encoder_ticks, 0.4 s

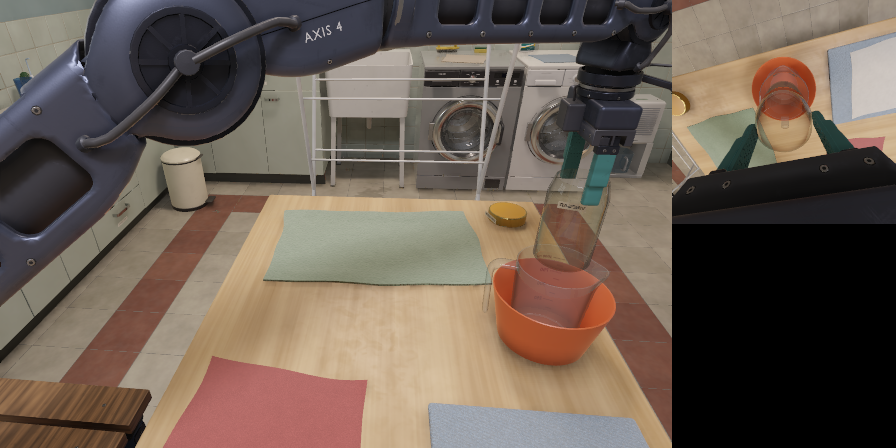R joints -36 51 -8 43 6 86 31, 937 440 290, 0 0 -100, 0 -100 0, 75. Camera 669 -157 560, -11 86 -50, 99 11 -3
1638,2634,1960,2533,2117,3027,2399,75

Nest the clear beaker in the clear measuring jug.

1629,2633,1945,2595,2129,2968,2391,65
